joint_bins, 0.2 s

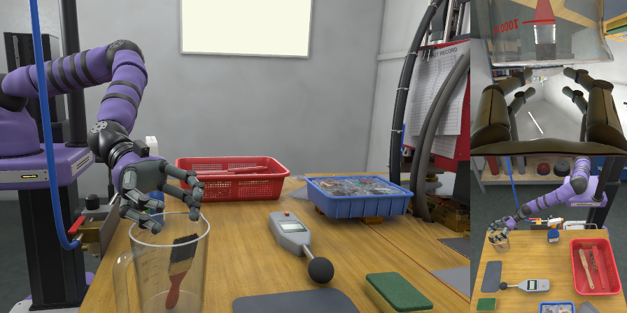R joints -82 71 -58 98 -1 -39 -32, 629 487 179, 80 53 -28, -54 84 1, 48, tips 18 -33 146, 18 32 147, -18 32 147, -18 -32 147. Torso joints 520. Camera 1083 500 359, -96 16 -22, 15 99 2

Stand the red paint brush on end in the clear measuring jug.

122 109 124 140 116 131 127 158 128 120 128 128 137 128 128 136 128 128 120 128 128
